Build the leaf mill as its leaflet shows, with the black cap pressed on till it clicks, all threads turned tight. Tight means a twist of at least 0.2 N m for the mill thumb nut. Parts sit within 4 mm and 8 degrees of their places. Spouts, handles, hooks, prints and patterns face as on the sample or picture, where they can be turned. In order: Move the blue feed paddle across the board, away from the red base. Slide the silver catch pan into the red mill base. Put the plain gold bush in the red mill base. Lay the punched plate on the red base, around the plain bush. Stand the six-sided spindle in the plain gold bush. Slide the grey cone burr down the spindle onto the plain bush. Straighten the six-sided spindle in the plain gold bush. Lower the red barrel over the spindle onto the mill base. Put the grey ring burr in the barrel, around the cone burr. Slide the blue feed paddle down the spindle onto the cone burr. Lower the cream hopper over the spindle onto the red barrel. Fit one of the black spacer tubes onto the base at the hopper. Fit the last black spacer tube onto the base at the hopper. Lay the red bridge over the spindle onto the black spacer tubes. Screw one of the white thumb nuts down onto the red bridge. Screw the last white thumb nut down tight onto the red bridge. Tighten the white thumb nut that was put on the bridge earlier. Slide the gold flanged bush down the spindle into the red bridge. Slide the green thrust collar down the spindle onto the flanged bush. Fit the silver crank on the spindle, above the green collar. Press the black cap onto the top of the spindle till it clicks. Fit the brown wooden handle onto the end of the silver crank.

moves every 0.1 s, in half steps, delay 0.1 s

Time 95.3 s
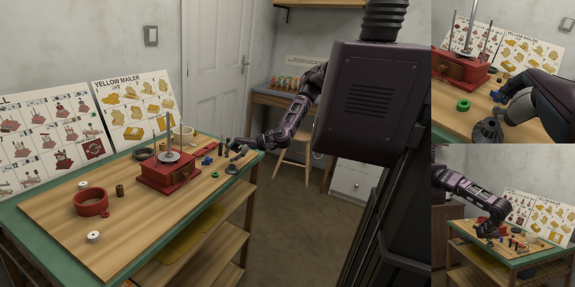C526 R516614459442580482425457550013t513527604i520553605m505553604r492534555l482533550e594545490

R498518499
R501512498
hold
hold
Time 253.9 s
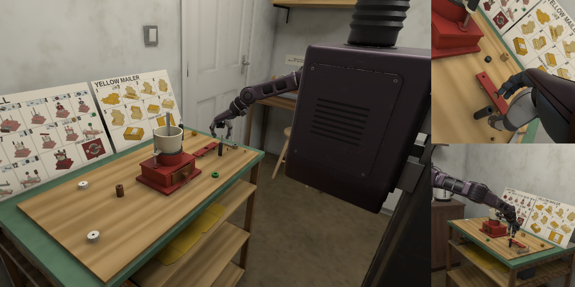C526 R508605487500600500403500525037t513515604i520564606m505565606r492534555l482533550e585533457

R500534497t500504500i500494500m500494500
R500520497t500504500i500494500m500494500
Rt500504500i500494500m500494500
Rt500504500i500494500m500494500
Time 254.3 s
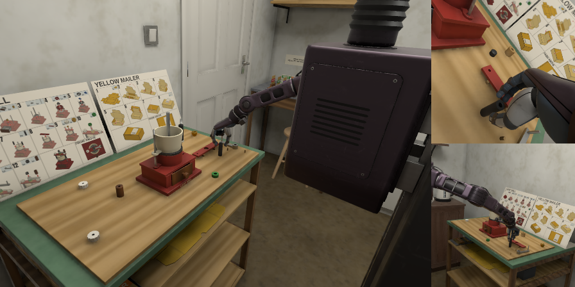C526 R508613487500600500403500525025t513519605i520557606m505557606r492534555l482533550e583537457

Rt500505500i500494500m500494500
Rt500505500i500494500m500494500
Rt500505500i500494500m500494500
Rt500501500i500493500m500494500
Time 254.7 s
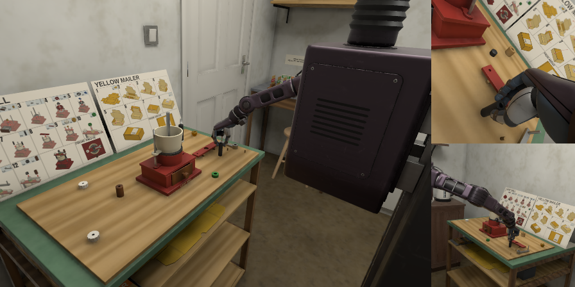C526 R508613487500600500403500525013t513524605i520549606m505550606r492534555l482533550e583537457

Rt500504499i500497499m500498499
Rt500509497i499496497m500497497r500500499l500500499
Rt501515495i499496497m500496496r500500497l501500498
Rm500495497
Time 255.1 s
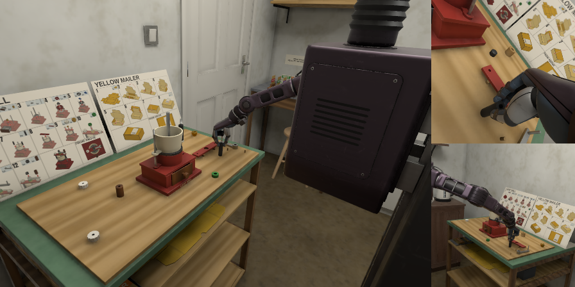C526 R508613487500600500403500525010t513524605i520546606m505548606r492534555l482533549e583537457

Ri499494498m500494497l501500498
Rt501511497r500500498l500500498
R500486497r500500498
R500464497r500500498l500500498
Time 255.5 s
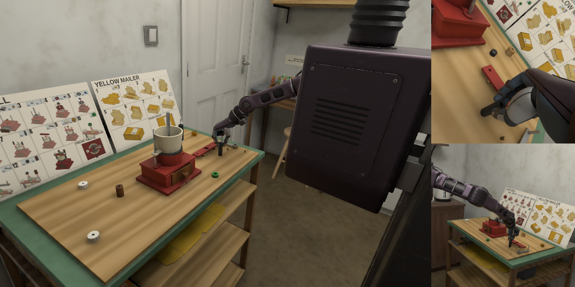C526 R508613487500600500403500525008t513527604i521547605m505548605r492534552l483533547e583537457

R500434494
R497408492i498494498r500500498l500501498e524454502
R489392485500502500500e519448503
R478390476
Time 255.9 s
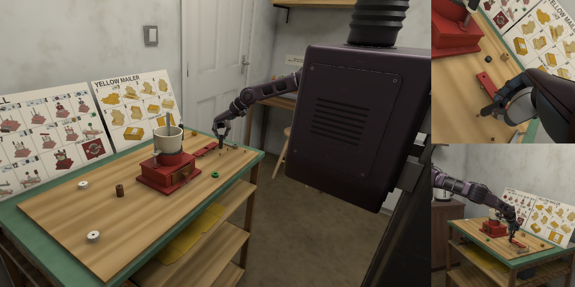C526 R508602487500600500403500525009t513526604i521547605m505548605r492534550l482533545e586532457

R468394464t502511497r500501498l500501499
R457400455500502500500
R452406448500504500500
R446410443
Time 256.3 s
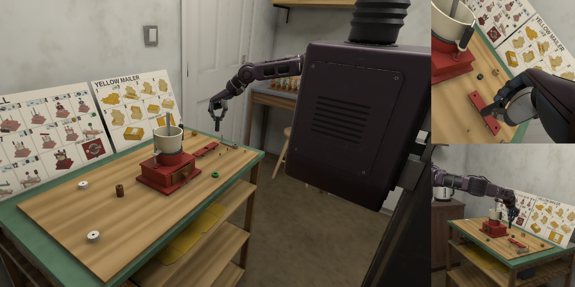C526 R502581481500600500403500526009t513526604i520547606m505548605r492534548l482534543e587523457

R443416440r499501499l500501500e461462503
R440420435498502499500
R435426431
R432430428500502500500
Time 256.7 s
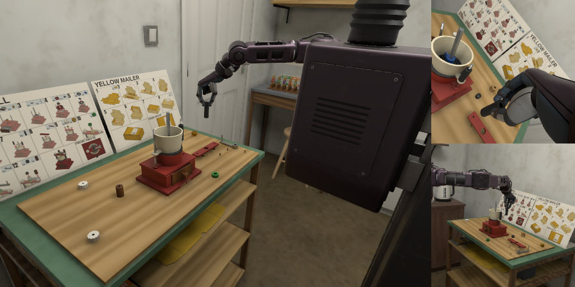C526 R491564470500600500404500528009t514526604i520547606m505548605r491535547l482535543e580516458

R431436427500502500500
R429442426500502500500e428460488
R428450425500504500500e422462483
R425456422e419464478
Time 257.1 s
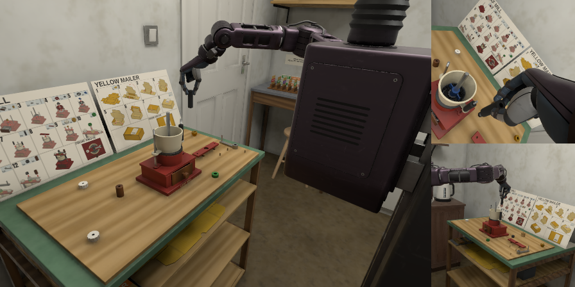C526 R477551456500600500404500529009t514526604i520547606m505548605r491535547l482535543e566509457

R421468417e416472472
R421486417502502501500e412478467
R429512423
R443544438499502502500
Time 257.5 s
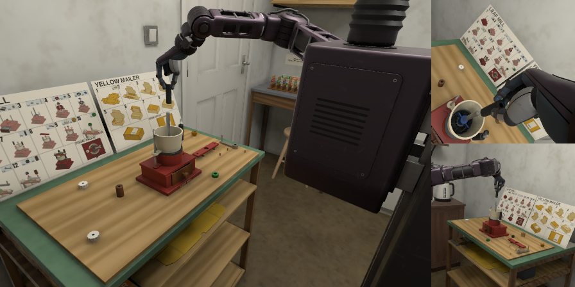C526 R462545440500600500405500531009t514526604i520547606m505548605r491535547l482535543e549503451

R461560459499502502500
R481554479
R494536489
hold
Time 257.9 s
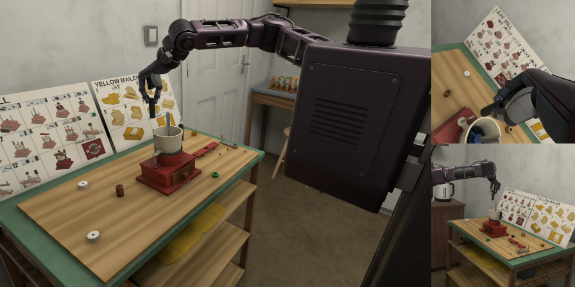C526 R453554431500600500405500532009t514526604i520547606m505548605r491535547l482535543e539507448

R501504496
hold
hold
Ri498493497m500495498r500500502
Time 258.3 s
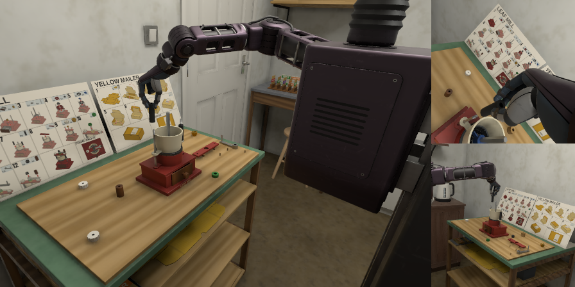C526 R453556431500600500405500532009t514526604i520547606m505548605r491535547l482535543e538508448

hold
hold
Rt501512496i499495498r500499502
hold
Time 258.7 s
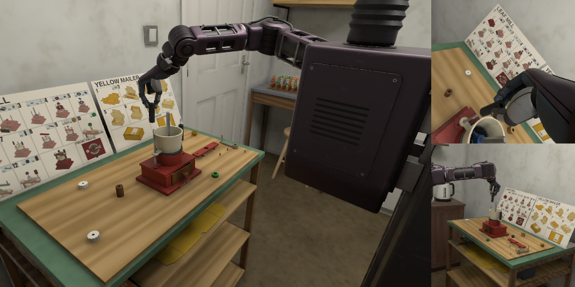C526 R453556431499600500405500532009t513526604i520547605m506548605r491535549l482535543e538508448

hold
hold
hold
hold
R505510491504502501500
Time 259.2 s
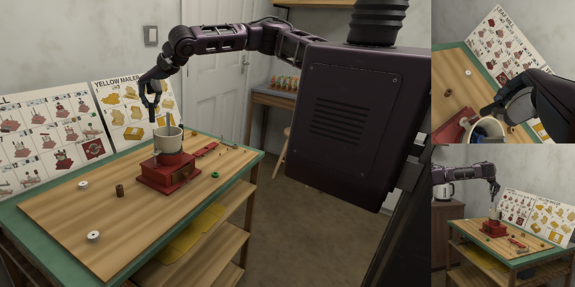C526 R453556431499600500405500532009t514527604i521547605m506548605r491534550l482535543e539508448

R506520487507502501500
R506524487507500501500
R502520491
R501516496
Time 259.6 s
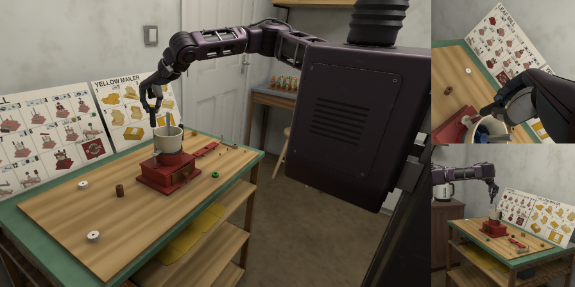C526 R454560430499600504406498533009t514527604i521547605m506548605r491534550l482535543e538509448

R501512498
R501512496
R501510496
R501506496
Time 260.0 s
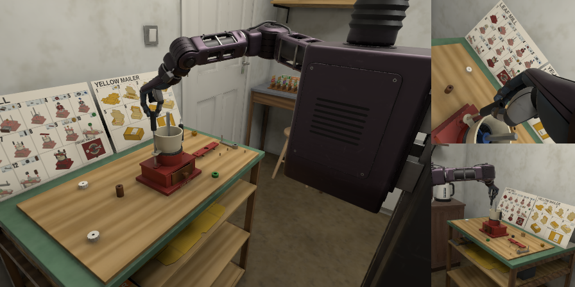C526 R454563430499600504406498533009t514527604i521547605m506548605r491534550l482535543e538511448

hold
hold
hold
R498518496e494504498
R498540496e491516498
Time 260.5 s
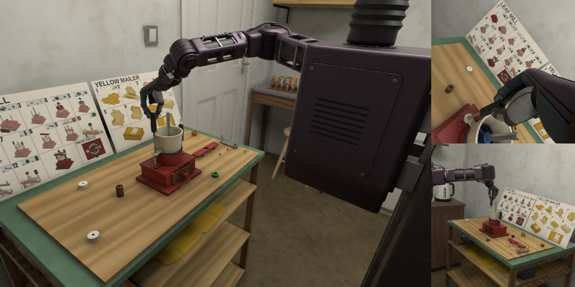C526 R454564430499600504406498533009t514527604i521547605m506548605r491534550l482535543e538511448

R500556497e494526500
R500560497502500501500
R500558497
R501550496
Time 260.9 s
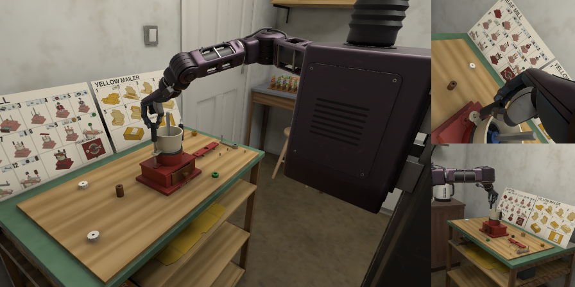C526 R454573430499600504406497533009t514527604i521547605m506548605r491534550l482535543e537516448

R501536496
R500522497
R500512497
hold
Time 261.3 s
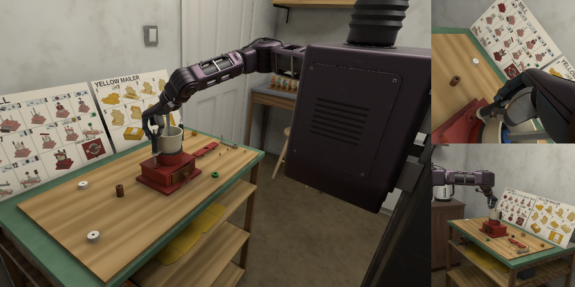C526 R454581430498600504406497533009t514527604i521547605m506548605r491534550l482535543e536521448

hold
hold
Rt500506498i499497499m500497499r500499500
Rt499500500i500499500m500499500r500500501
Rt500498500i500502500m500502500r500501500
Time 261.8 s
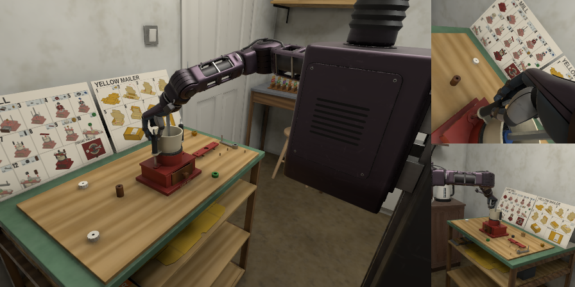C526 R454582430498600504406497533009t514527604i521548605m506549606r491534550l482535543e536521448

Rt500496500i500504500m500504500r500501500
Rt500493500i500512499m500511499r500500501l500500501
Rt500493500i499511499r500499502l501498503
Rt500498500i499507500m500506500r500499504l500499503
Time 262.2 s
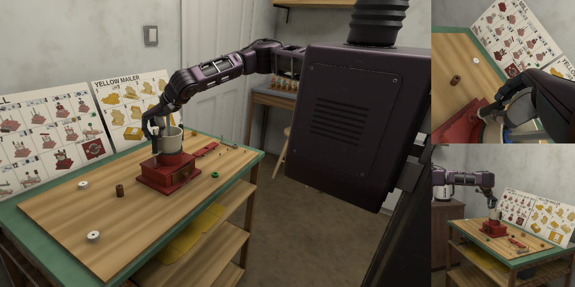C526 R454582430498600504406497533018t513522604i521552605m506553605r491534550l482535543e536521448

Ri500501500l500498504
R500490497m499499500l500499503
R500478497t499501500i500499500r500500502
R500462497l501500501
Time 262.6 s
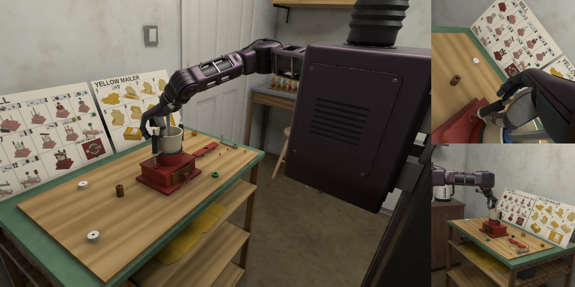C526 R454582430498600504406497533027t513520604i520559605m506559605r492533554l482533548e536521448

R501450496l501500501
R500438494l500500501e506458500
R501432496l500500501
R500438497
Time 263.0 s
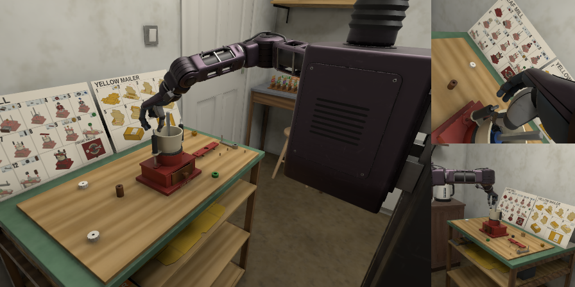C526 R454573430498600504406497533026t512520604i520558605m505559605r492533556l482533549e537516448

R500454497
R500470497
hold
hold
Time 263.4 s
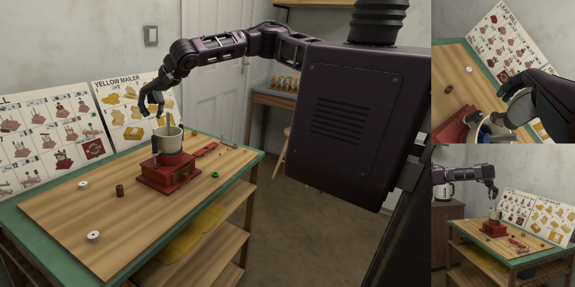C526 R454563430498600504406497533026t512520604i520558605m505559605r492533556l482533550e538510448

hold
R506482508500502500500t500493500i500507500m500507500
R516466524500504500500t500482500i500518500m500518500
R535468551500506500500
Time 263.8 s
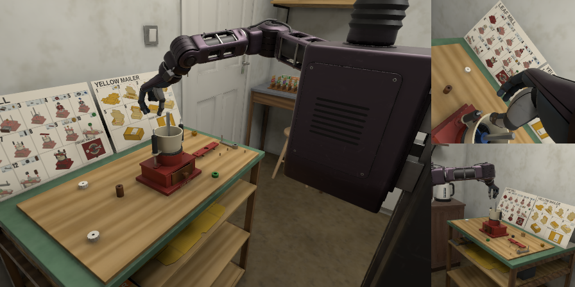C526 R454560431498600504406497534033t512517604i520562605m505562605r492533556l482533550e539509448

R550484577500508500500
R558504592498508499500e575506530
R560520596498510499500e573510526
R559532593498510499500
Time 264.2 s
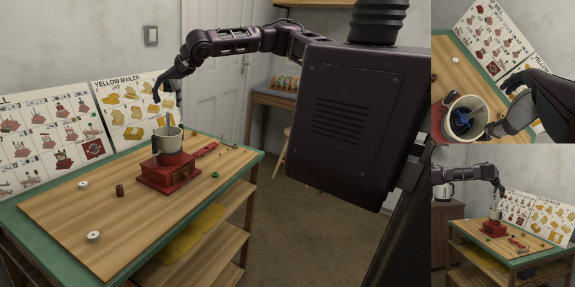C526 R464559447499600504408498538061t512503604i520576605m505576605r492533556l482533550e550509453

R558538592498510499500
R556546591498508499500
R555552590500508500500
R553558585500510500500e543528508
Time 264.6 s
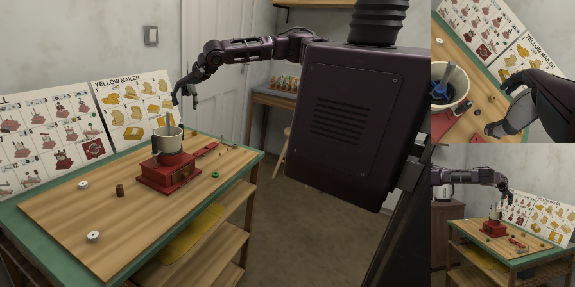C526 R476567466500600502410499544061t512502604i520576605m505576605r492533556l482533550e563514457

R551564581500510500500
R548570576500510500500
R545578573498508499500
R540586566498510499500
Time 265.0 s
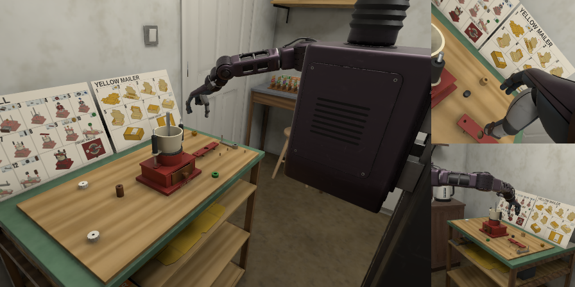C526 R486580482500600502413499550061t512502604i520576605m505576605r492533556l482533550e570520458

R535592557500510500500
R527596542499508502500
R519594527500508500500e480542496
R510576513500506500500
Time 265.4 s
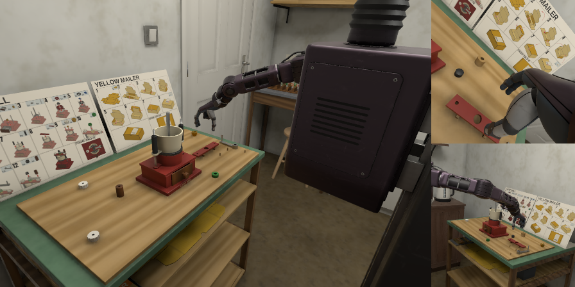C526 R492599493500600500416500555061t512502604i520576605m505576605r492533556l482533550e571529458

R503552503
R500524497
hold
R500498497
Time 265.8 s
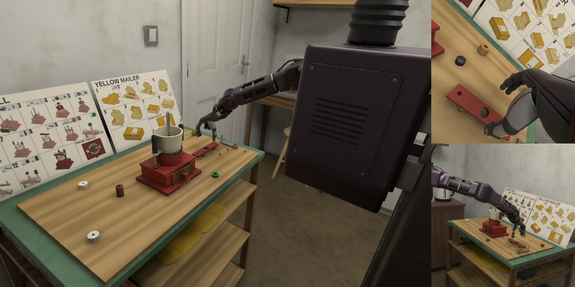C526 R493609494500600500417500556061t512502604i520576605m505576605r492533556l482533550e567535457

hold
hold
R500518497t500507500i500494500m500495500
R501538498
R501552498t500507500i500494500m500495500
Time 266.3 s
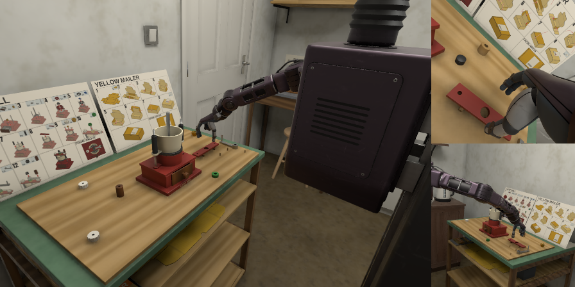C526 R493611494500600500417500556056t512505604i520573605m505574605r492533556l482533550e567535457

R501552498t500505500i500495500m500495500
R500544497t500505500i500495500m500495500
R500534497i500495500m500495500
R500520497t500504500i500495500m500495500
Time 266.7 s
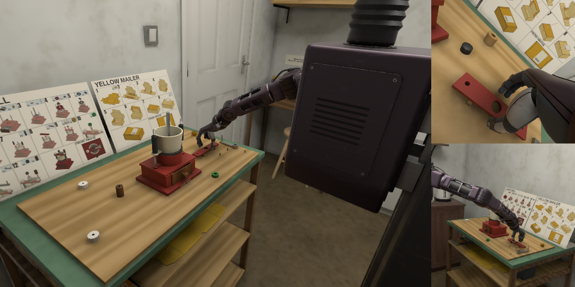C526 R493621494500600500417500556043t512512604i520567605m505568605r492533556l482533550e564542455

Rt500504500i500495500m500495500
Rt500504500i500495500m500495500
Rt500503500i500496500m500495500
Rt500504500i500496500m500495500
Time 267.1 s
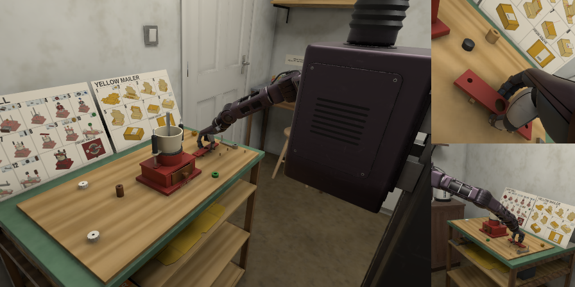C526 R493623494500600500417500556032t512516604i520561605m505562605r492533556l482533550e562543454

Ri500496500m500495500
Rt501500500i500499500m501500500
Rt501507499i499497499m500497499r500500499
Rt501514497i499494499m500495498r500500497l500500498
Rt501519495i499492498m500492497l501500498
Rt501517496
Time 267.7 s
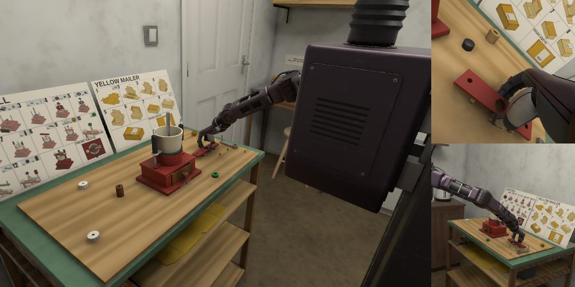C526 R493623494500600500417500556028t513518604i520558605m505559605r492533554l482533549e562543454

Rt501518496i499490498m500491497r500500498l501501498
Rm499491497r500500498
R500486497i499491498r500500498l500500498
R500464497r500500498l500500498
R500432497e522456514
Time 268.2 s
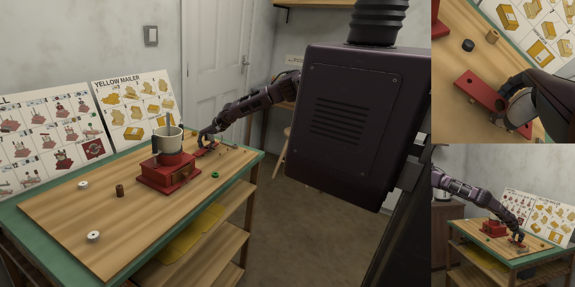C526 R493622494500600500417500556027t512518604i520558606m505558605r492533551l482533546e563543455

R503404497r500500498l500500498e531442516
R501388496e532438515
R501382496e536442510
R500382497r500501499l500501499e528444508
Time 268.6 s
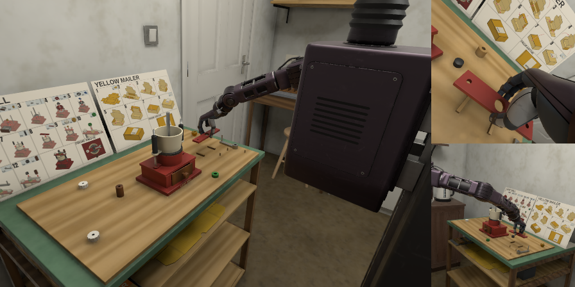C526 R493603494500600500417500556027t512518604i520558606m505558605r492533549l482533544e568533457

R500382497
R498382493
R498382490
R484396473r500501499l500501499
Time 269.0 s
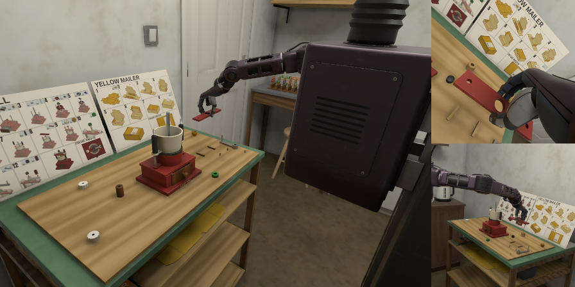C526 R493580494500600500417500556027t512518604i520558606m505558605r492534548l482534543e574523458

R465420443e486462498
R449444419e474464496
R441454407
R441460407r499501499
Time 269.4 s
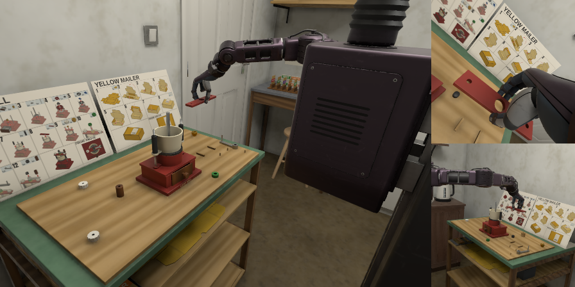C526 R486566483500600500417500556027t512518604i520558606m505558605r492535547l482535542e572515458

R440462404
R440464404
R439468402e439472485
R439472405e435472481
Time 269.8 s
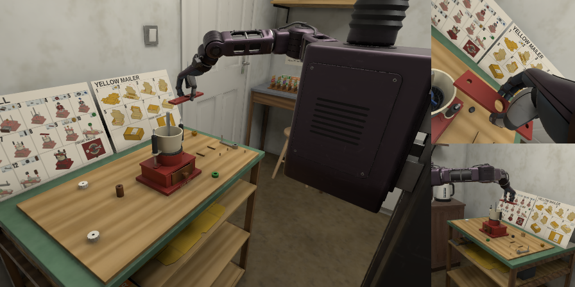C526 R474559465500600500417500556027t512518604i520558606m505558605r491536547l481535542e562510456

R444476409e435476478
R455486424e446486480
R468496446
R481500467
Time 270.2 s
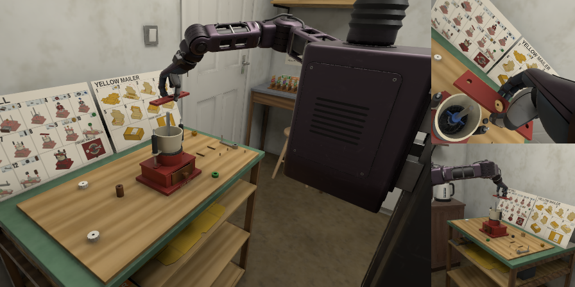C526 R463556448500600500417500556027t512518604i520558606m505558605r491536547l481535542e550506452

hold
hold
hold
hold
Rr500499503
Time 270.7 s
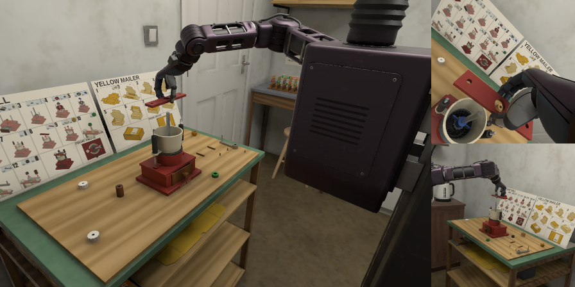C526 R461556446500600500417500556027t512518604i520558606m505558605r491536547l481535542e546506451

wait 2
Rr500499502
hold
Rr500498501
Rr500498501
